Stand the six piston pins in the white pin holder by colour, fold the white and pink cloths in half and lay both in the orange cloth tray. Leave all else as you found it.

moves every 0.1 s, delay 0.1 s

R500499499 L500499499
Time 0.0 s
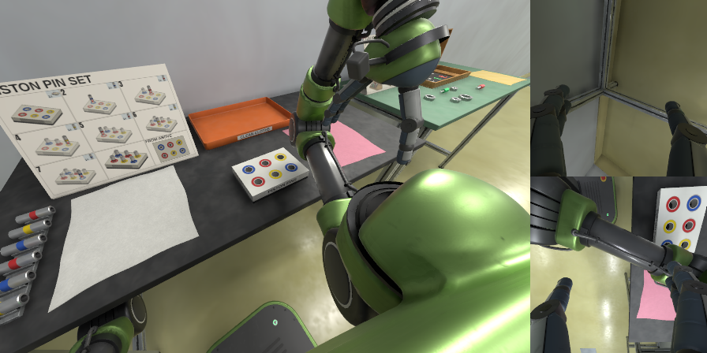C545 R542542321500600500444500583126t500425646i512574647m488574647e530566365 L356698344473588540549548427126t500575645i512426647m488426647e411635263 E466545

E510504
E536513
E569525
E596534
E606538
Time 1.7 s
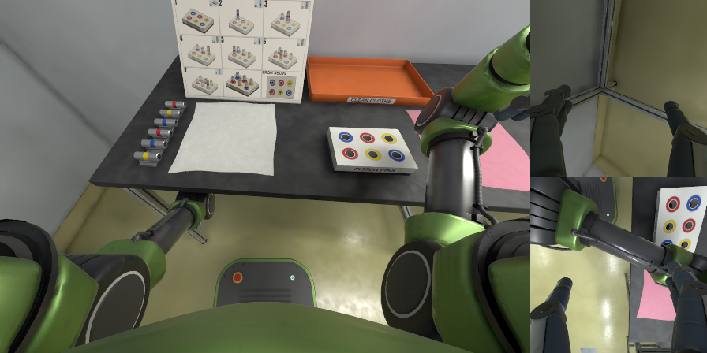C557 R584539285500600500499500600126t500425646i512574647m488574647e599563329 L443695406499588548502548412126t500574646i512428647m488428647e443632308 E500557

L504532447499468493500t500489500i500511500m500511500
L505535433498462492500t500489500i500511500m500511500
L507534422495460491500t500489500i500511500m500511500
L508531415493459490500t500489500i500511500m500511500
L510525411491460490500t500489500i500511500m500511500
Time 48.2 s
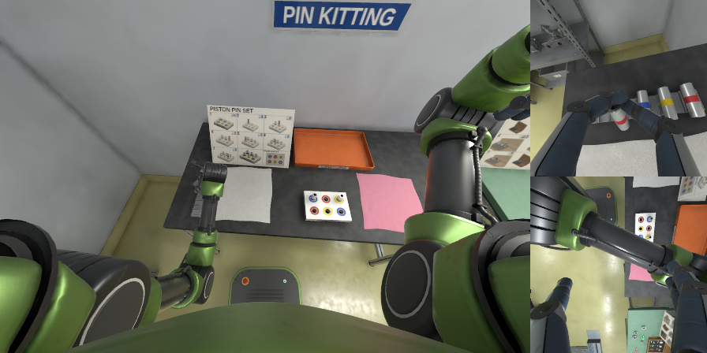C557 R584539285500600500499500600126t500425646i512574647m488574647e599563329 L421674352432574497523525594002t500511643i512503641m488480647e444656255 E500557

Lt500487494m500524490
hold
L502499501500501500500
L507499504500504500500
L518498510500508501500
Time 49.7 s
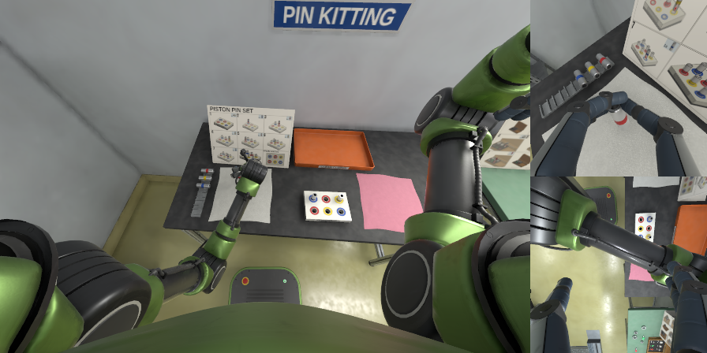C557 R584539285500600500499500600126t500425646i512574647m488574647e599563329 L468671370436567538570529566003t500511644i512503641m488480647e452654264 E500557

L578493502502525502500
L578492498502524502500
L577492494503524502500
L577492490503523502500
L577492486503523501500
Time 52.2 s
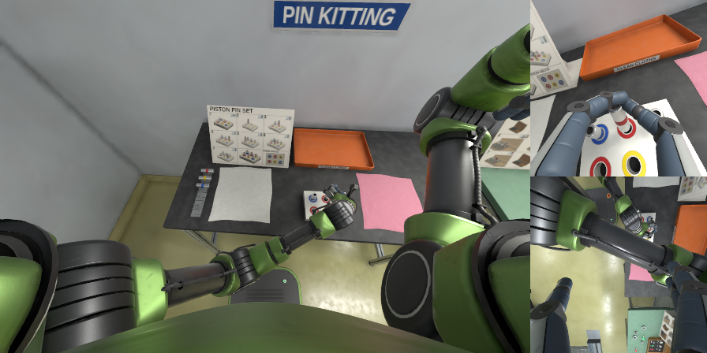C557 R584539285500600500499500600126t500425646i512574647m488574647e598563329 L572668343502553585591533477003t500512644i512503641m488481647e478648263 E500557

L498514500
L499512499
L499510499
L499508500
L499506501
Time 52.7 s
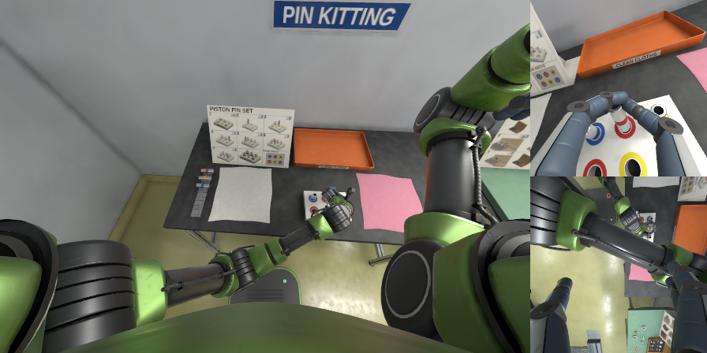C557 R584539285500600500499500600126t500425646i512574647m488574647e598563329 L572673344502552585591534477003t500512644i512503641m488481647e477649262 E500557

L499503502502500499500
L500501502504500499500
L499503498508500499500t500488495m500524488
L498504493512500498500
L497506488516500498500
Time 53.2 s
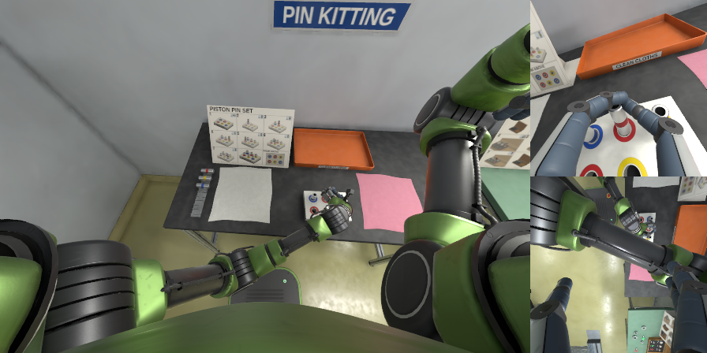C557 R584539285500600500499500600126t500425646i512574647m488574647e598563329 L572675345502549587592534479003t500512644i512503641m488481646e477649262 E500557

L497505486518500497500
L498505488514501498500
L499502492t500485494m500522490
hold
hold
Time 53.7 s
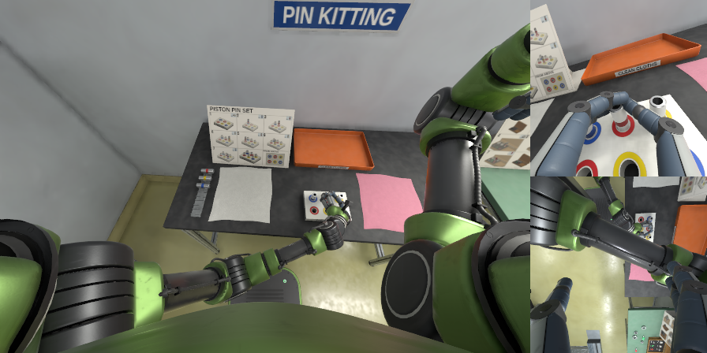C557 R584539285500600500499500600126t500425646i512574647m488574647e598563329 L571677341504531595592535485003t500513645i512504641m488483646e473651258 E500557

L499499499501500500500
hold
hold
hold
L497503499499500497500
L496507500498499495500
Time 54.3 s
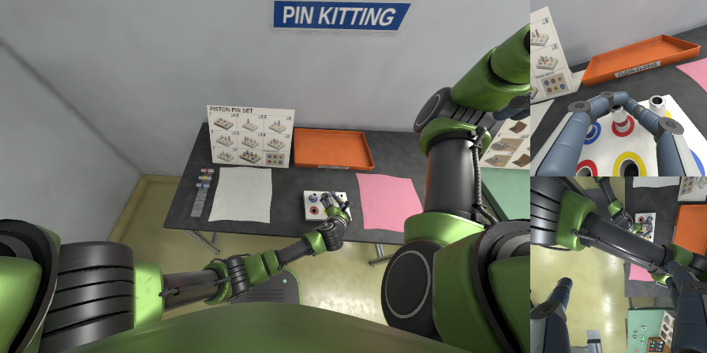C557 R584539285500600500499500600126t500425646i512574647m488574647e598563329 L571677341504530595592535485003t500513645i512504641m488483646e473651257 E500557

L496509500
L498508500t500489496i500502499m500517493
Lt500496499i500501500m500506498
L499502499t500501500i500499500m500499500
Lt500502500i500498500m500498500
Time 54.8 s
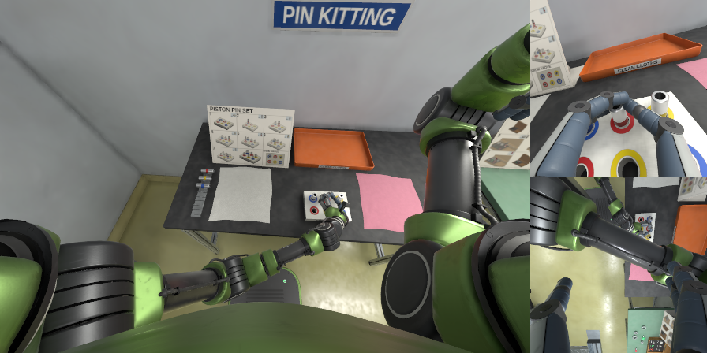C557 R584539285500600500499500600126t500425646i512574647m488574647e598563329 L571679341505531595594531485003t500514645i512504641m488482646e472651257 E500557

Lt500503500i500496500m500498500
Lt500504500i500495501m500497500
Lt500509500i500481504m500492500
Lt500507500i500479504m500494500
Li500482503m500497500
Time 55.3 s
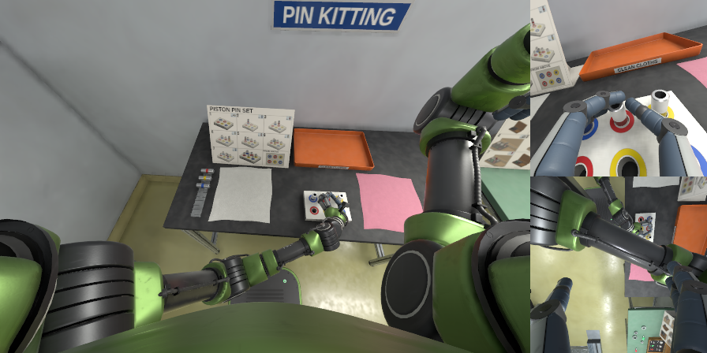C557 R584539285500600500499500600126t500425646i512574647m488574647e598563329 L571680341505531595594531485015t500519645i512497642m488477646e472651257 E500557

Li500489502m500502500
L499498499m500504500
L499493499i500497501
L498485500499500500500m500502501
L493474506498498499500
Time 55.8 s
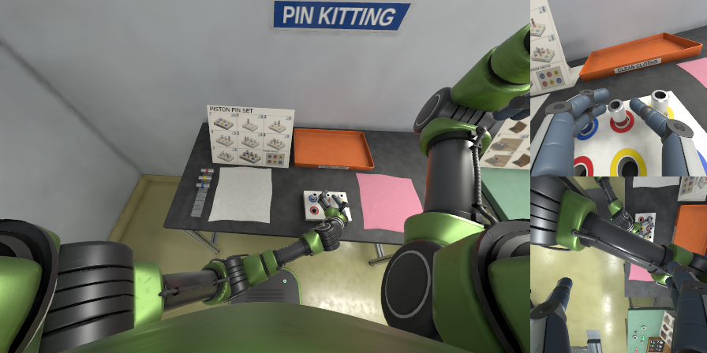C557 R584539285500600500499500600126t500425646i512574647m488574647e598563329 L571680341505531595594531485029t500524645i512478646m488477646e472651257 E500557

L484467515496495499500
L470475529492490498500
L455490541488485497500
L444505548485482496500
L438512549483480495500
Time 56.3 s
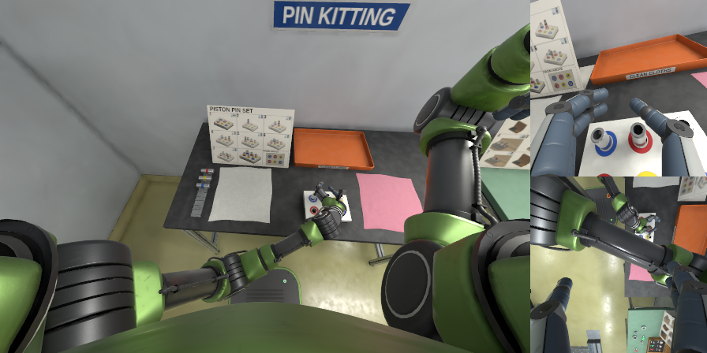C557 R584539285500600500499500600126t500425646i512574647m488574647e598563329 L563671349497539592596528491029t500524645i512478646m488477647e471651260 E500557

L434515547483479494500
L432515544483479494500
L429515541483478493500
L427514537483478492500
L425514533482478491500
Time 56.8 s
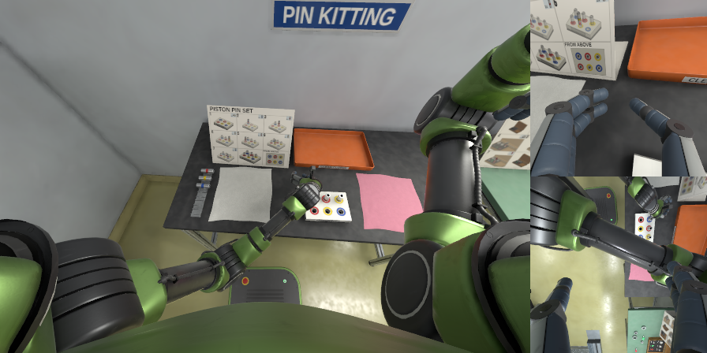C557 R584539285500600500499500600126t500425646i512574647m488574647e598563329 L536677367477560576597521513029t500524645i512478646m488477647e467651266 E500557

L423513530482478490500
L421512526482478489500
L419510522483477489500
L417509517483477488500
L416507513483477487500
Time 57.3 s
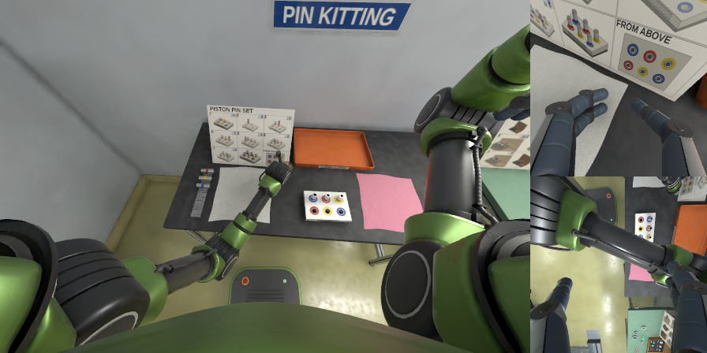C557 R584539285500600500499500600126t500425646i512574647m488574647e598563329 L505684379467580550592514538029t500524645i512478646m488477647e461651273 E500557

L415505508483477485500
L415502504483477483500
L414499499484477482500
L414497495485477482500
L415493490486478481500
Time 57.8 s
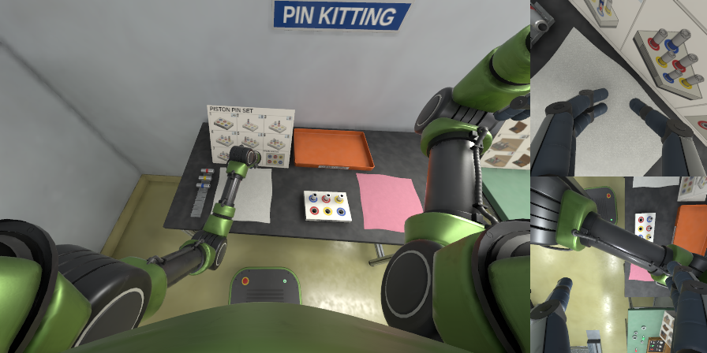C557 R584539285500600500499500600126t500425646i512574647m488574647e599563329 L472686382476595519578507563029t500524645i512478646m488477647e451650278 E500557

L416491485487479480500
L417487480488479480500
L418485476489480479500
L420482472490481479500
L423482469492482480500
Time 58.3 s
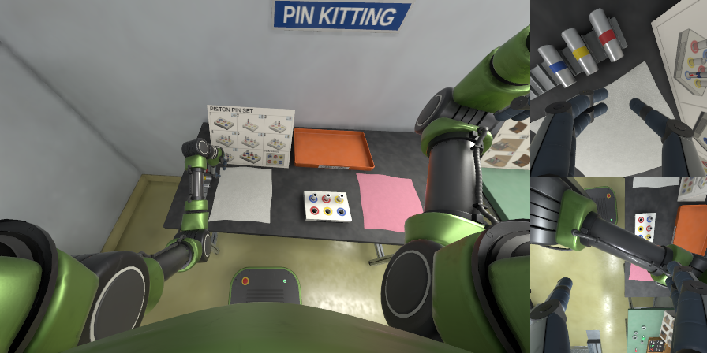C557 R584539285500600500499500600126t500425646i512574647m488574647e599563328 L439683375501600497557501582029t500524645i512478646m488477647e439650279 E500557

L432488469494484482500
L444498471495487485500
L463507478497492490500
L479513487498495494500
L491511494499498498500
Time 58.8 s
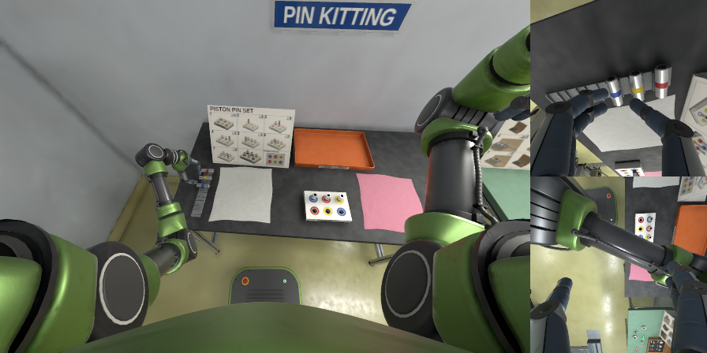C557 R584538285500600500499500600126t500425646i512574647m488574647e599563329 L414679364527596492538497592029t500524645i512478646m488477647e428650277 E500557

hold
hold
hold
L500500499
hold
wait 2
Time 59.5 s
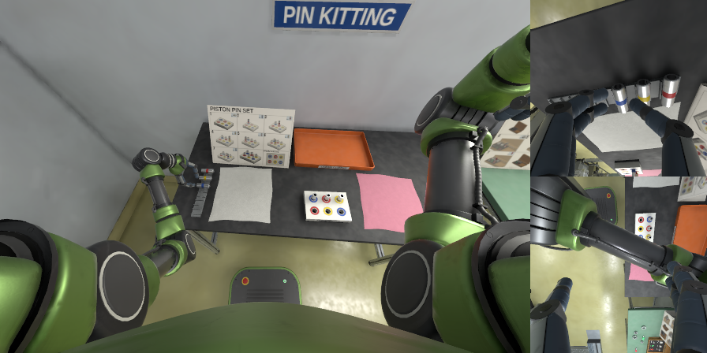C557 R584538285500600500499500600126t500425646i512574647m488574647e599563329 L412682363528595492537497593029t500524645i512478646m488477647e428650276 E500557

L501500499
hold
hold
L500499499
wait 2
L500509500
L500519501500501499500
L500525500
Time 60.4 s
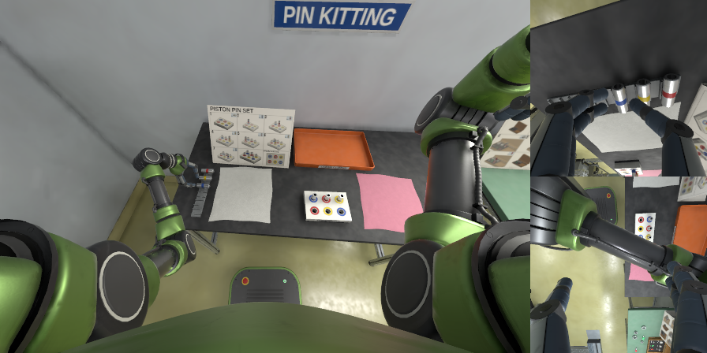C557 R584538285500600500499500600126t500425646i512574647m488574647e599563329 L412683363528596492537497593029t500524645i512478646m488477647e428650276 E500557

L499524500
L499519499
L500513499
L500508499
Lt500498501i500503501m500505500
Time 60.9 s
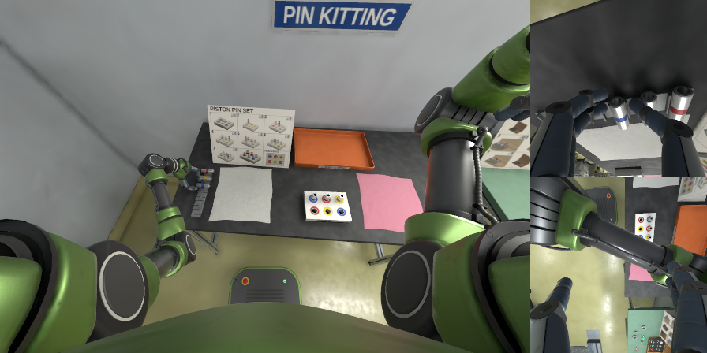C557 R584538285500600500499500600126t500425646i512574647m488574647e599563329 L412691363529595491537497593029t500523645i512478646m488477647e428650275 E500557

Lt500497501i500504500m500506500
Lt500497501i500505500m500506500
Lt500496501i500506500m500506500
Lt500496500i500505500m500501499
Lt500495500i500505500m500501499
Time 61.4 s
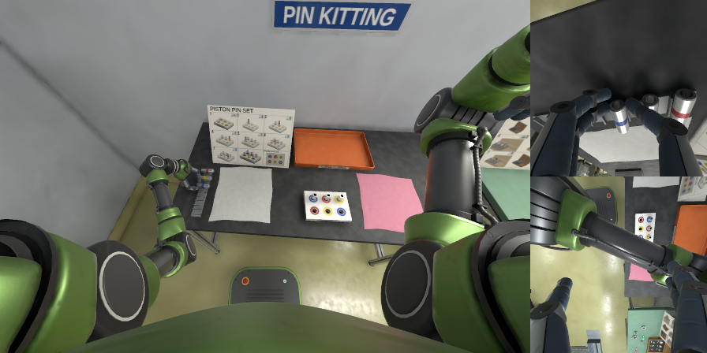C557 R584539285500600500499500600126t500425646i512574647m488574647e599563329 L412693363529595491538497593019t500518645i512482647m488482647e428650275 E500557

Lt500499500i500505500
Li500505500
Li500505500
Li500505500
Li500505500
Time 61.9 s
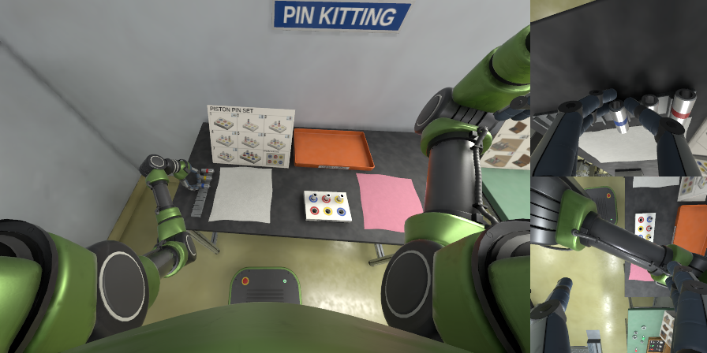C557 R584538285500600500499500600126t500425646i512574647m488574647e599563329 L412693363529595491537497593014t500516646i512490647m488481647e428650275 E500557

Lt500495498i500502499m500504499
Lt500487495i500507496m500510497
Lt500480491i500512493m500516494
L500498499501500501500t500480490i500512493m500519492
L501494499501500506500t500483492i500509496m500521492
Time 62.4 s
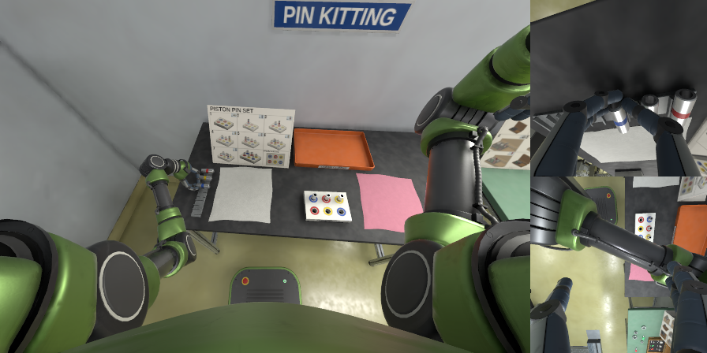C557 R584538285500600500499500600126t500425646i512574647m488574647e599563329 L412693363529595491537497593005t500512644i512499643m488480647e428650275 E500557

L503490498501500513500i500505498
L506486498502500521500t500485493
L509485498502500527500t500487494i500502499m500520492
L511483499503500532500t500493498i500498502m500516495
L513483498503500535500t500492497i500499501m500517494
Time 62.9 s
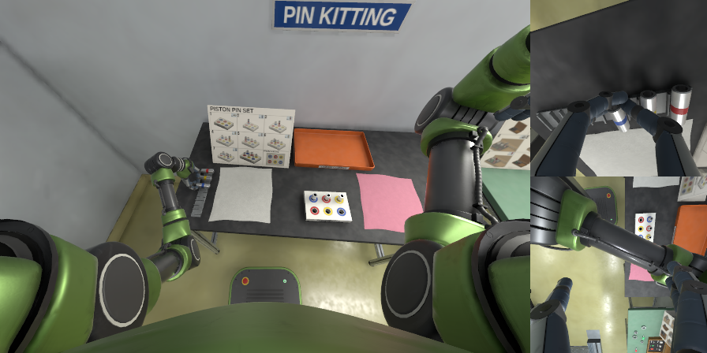C557 R584538285500600500499500600126t500425646i512574647m488574647e599563329 L413690363510599493538503593002t500511644i512503641m488480647e433652272 E500557

L515482498503500537500t500489495i500501499m500518493
L516482498503500537500t500486494i500503498m500519493
L516480498503500537500t500485493i500504498m500521492
L516477498503500535500t500484492i500505497m500522491
L515474498503500532500m500523491
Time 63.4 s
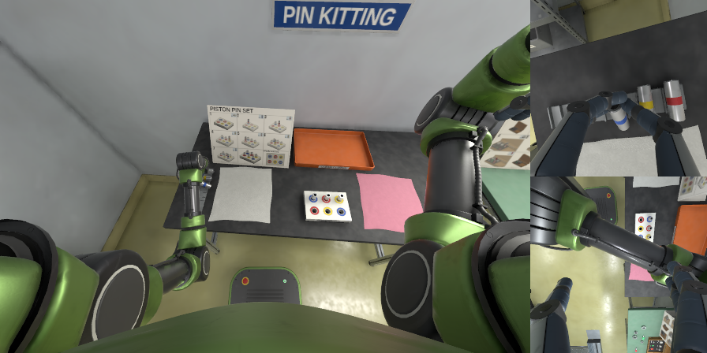C557 R584538285500600500499500600126t500425646i512574647m488574647e599563329 L418683363461592496532518593003t500511644i512503642m488480647e441654266 E500557

L514473498502500527500i500504498
L509479498502500519500
hold
hold
L500498499
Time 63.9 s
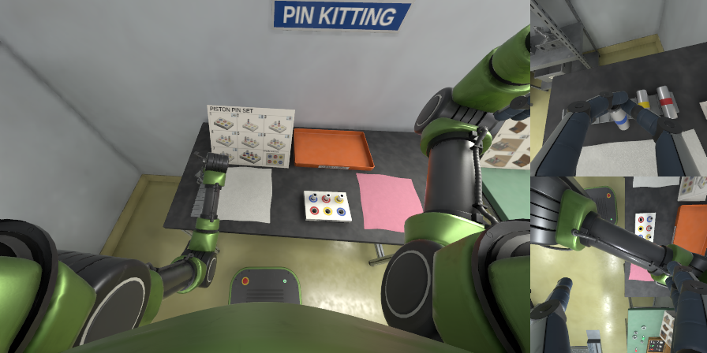C557 R584539285500600500499500600126t500425646i512574647m488574647e599563329 L422674363433574499525525594002t500511644i512503641m488480647e445655265 E500557

hold
hold
L505499502500502500500
L512498505500504500500
L525497510500508501500
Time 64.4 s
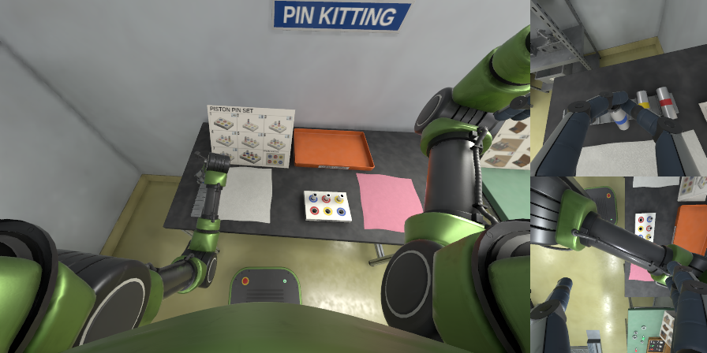C557 R584539285500600500499500600126t500425646i512574647m488574647e599563329 L422674363432573499525525594002t500511644i512503641m488480647e446655265 E500557

L539495515500513502500t500485494m500524490
L553494519500517502500
L563493521500520502500
L570492520500522502500
L573492517500522502500
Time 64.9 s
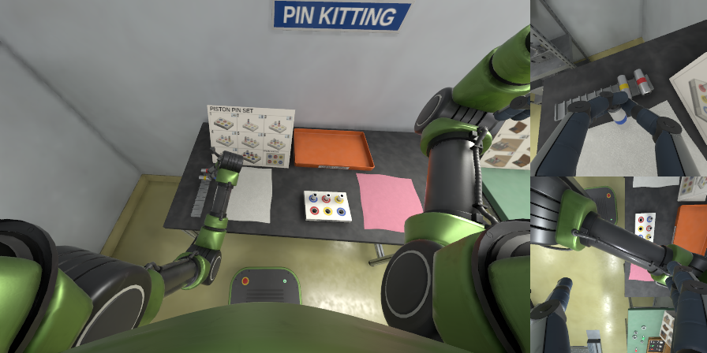C557 R584539285500600500499500600126t500425646i512574647m488574647e599563329 L438672370431571511540526588002t500511645i512503641m488480647e449654268 E500557

L574491513501522502500
L575491510501522502500
L575491506501522502500
L575491503501522502500
L575491499501521502500
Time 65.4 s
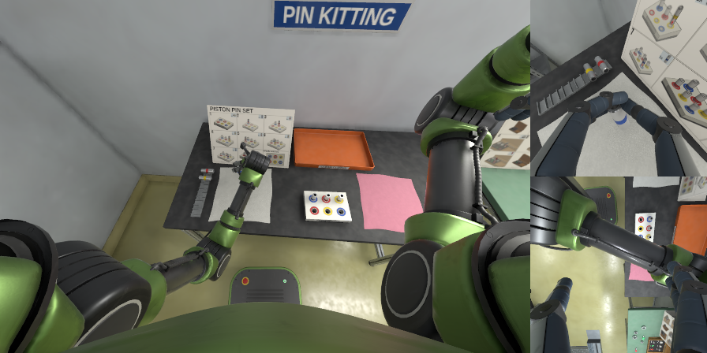C557 R584539285500600500499500600126t500425646i512574647m488574647e599563329 L468669376435569532564528572002t500511645i512503642m488480647e456652272 E500557

L575491495502521502500
L575490491502520502500
L575490488502520502500
L574490484502520501500
L573490481502520501500
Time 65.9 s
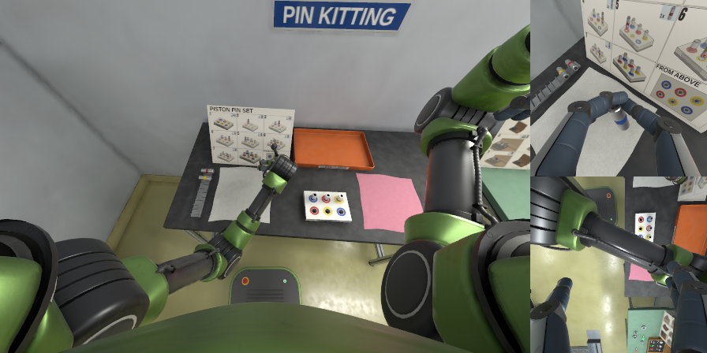C557 R584539285500600500499500600126t500425646i512574647m488574647e598563329 L499665375444565551581529551002t500511645i512503641m488480647e465650273 E500557

L572490478502520501500
L571489475502520502500
L570489472502519502500
L569489469502519501500
L567489466502519501500i500504498m500525489
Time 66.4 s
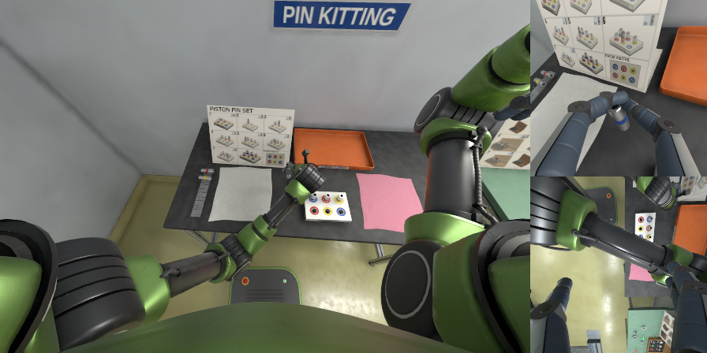C557 R584539285500600500499500600126t500425646i512574647m488574647e598563329 L529662367459562566591530528002t500511645i512503641m488480647e473648271 E500557

L565489463502519501500
L564489460503519501500
L563489457503518501500
L561489455503518501500
L559488453503518501500
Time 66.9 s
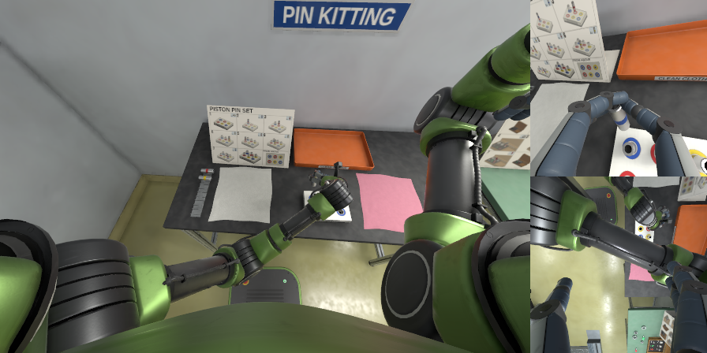C557 R584539285500600500499500600126t500425646i512574647m488574647e598563329 L556658354476559577595532505002t500511645i512504641m488481647e482645268 E500557

L556491451502518500500
L552495451502517500500
L543504457502514500500
L532514465502511500500
L521522475501508500500
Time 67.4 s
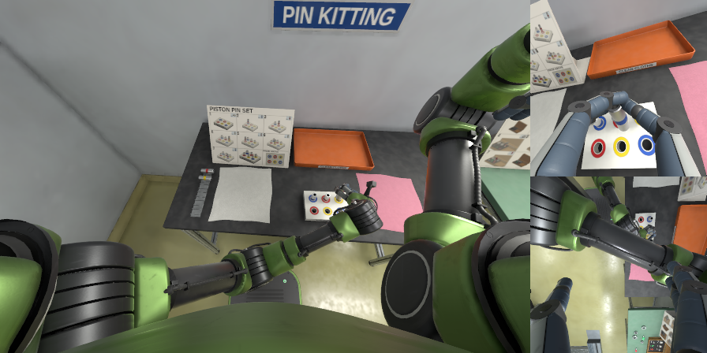C557 R584539285500600500499500600126t500425646i512574647m488574647e598563329 L579655335494556583593533484002t500511645i512504641m488481647e489643263 E500557

L513527483501505500500
L507527489500503500500
L503523494500502500500
L501514497
L500507498
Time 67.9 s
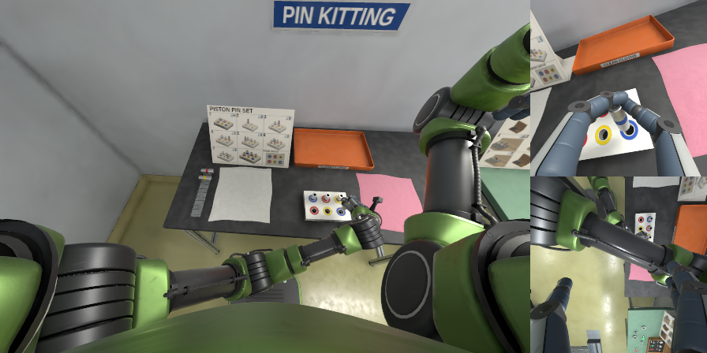C557 R584539285500600500499500600126t500425646i512574647m488574647e598563329 L586665329500555584592534478002t500511645i512504641m488481647e488644260 E500557

hold
hold
hold
Lt500486494
hold
L498498499
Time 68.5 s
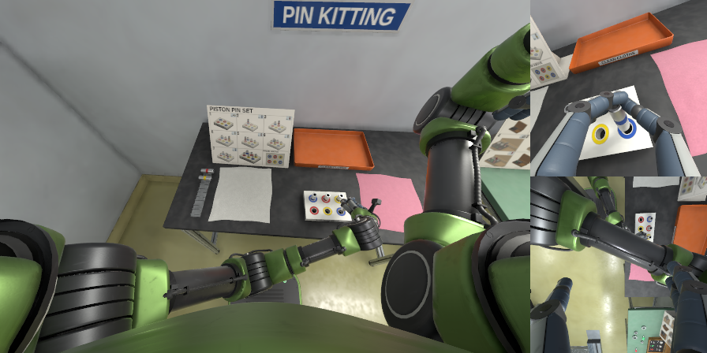C557 R584539285500600500499500600126t500425646i512574647m488574647e598563329 L586667328501555583591534477002t500511645i512504641m488481647e488644260 E500557

hold
hold
L498499499
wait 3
L499504498501500499500
L500509497502501498500
L499513497
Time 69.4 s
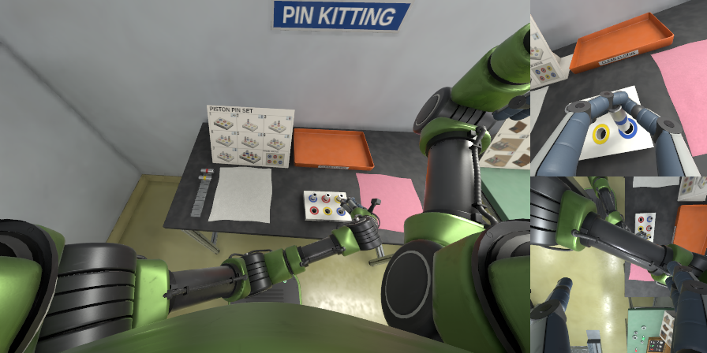C557 R584539285500600500499500600126t500425646i512574647m488574647e598563329 L586667328501555583591533477002t500511645i512504641m488481647e488644260 E500557

L499514498
L499513499501500500500
L499511499
L499508500m500525488
L499505501
